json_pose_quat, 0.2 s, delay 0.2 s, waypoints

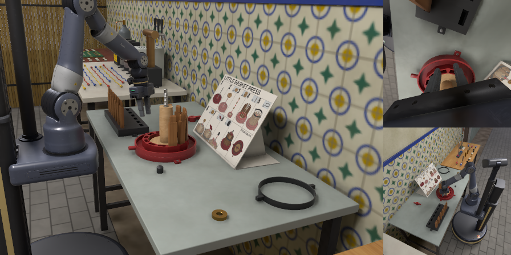R 405 108 129, 9 -13 -99, 82 57 0, 32. Base. Camera -16 -1335 587, 38 86 -33, 92 -40 3
{"arm": {"position": [0.405, 0.108, 0.129], "rotation": [0.069, 0.464, 0.882, -0.035], "gripper": 0.032}, "base": [0.000, 0.000, 0.000]}

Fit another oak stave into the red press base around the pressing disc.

{"arm": {"position": [0.361, 0.146, 0.123], "rotation": [0.030, 0.590, 0.807, -0.023]}}
